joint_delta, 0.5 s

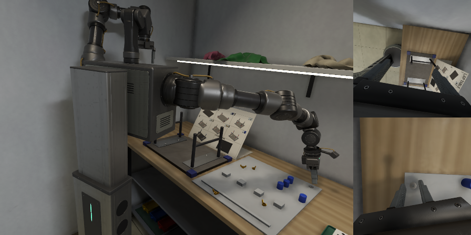R joints 85 55 -124 40 -61 10 -2, 486 -751 52, -3 -27 -96, -100 10 0, 33. L joints 159 21 -135 97 -76 60 31, 450 260 527, 0 0 -100, 90 -44 0, 110. Torso joints 761. Base. Camera -601 -594 573, 83 47 -29, 51 -86 6

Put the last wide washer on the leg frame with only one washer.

R461483505468527516504500 B500500500
